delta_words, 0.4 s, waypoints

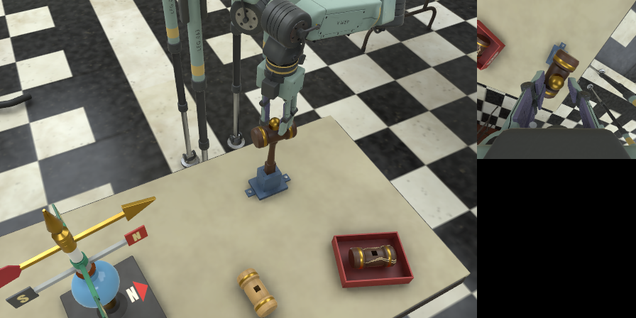R 90 653 640, 0 100 0, -81 0 59, 42. Base. Camera 1657, 1 78 62, 100 -1 0

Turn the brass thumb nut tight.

R up 36 open 21 B500500500
